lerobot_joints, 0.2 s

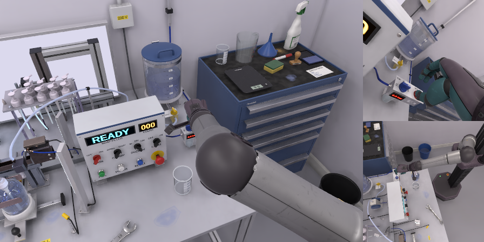R joints -51 64 -53 89 22 -4 22, 721 92 1080, 36 -26 -90, 91 -10 39, 25, tips 15 27 124, 23 67 126, 6 67 125, -10 40 66, -21 40 59. Torso joints 843. Camera 29 418 1756, 69 -28 -67, -37 -93 0
{"j1.pos": -50.5, "j2.pos": 64.0, "j3.pos": -53.2, "j4.pos": 88.9, "j5.pos": 22.1, "j6.pos": -3.9, "j7.pos": 21.6, "grip.pos": 26, "thumb_x.pos": 15.3, "thumb_y.pos": 26.5, "thumb_z.pos": 124.1, "index_x.pos": 23.5, "index_y.pos": 66.7, "index_z.pos": 125.5, "middle_x.pos": 6.4, "middle_y.pos": 67.2, "middle_z.pos": 124.8, "ring_x.pos": -9.9, "ring_y.pos": 40.4, "ring_z.pos": 65.8, "little_x.pos": -21.0, "little_y.pos": 39.5, "little_z.pos": 59.4, "t1.pos": 842.5}

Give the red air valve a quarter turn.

{"j1.pos": -43.0, "j2.pos": 63.8, "j3.pos": -51.1, "j4.pos": 80.0, "j5.pos": 15.3, "j6.pos": 7.1, "j7.pos": 15.0, "grip.pos": 27, "thumb_x.pos": 15.4, "thumb_y.pos": 26.2, "thumb_z.pos": 124.2, "index_x.pos": 23.5, "index_y.pos": 66.6, "index_z.pos": 125.5, "middle_x.pos": 6.4, "middle_y.pos": 67.1, "middle_z.pos": 124.8, "ring_x.pos": -10.0, "ring_y.pos": 40.2, "ring_z.pos": 64.8, "little_x.pos": -20.7, "little_y.pos": 39.5, "little_z.pos": 59.6, "t1.pos": 842.5}
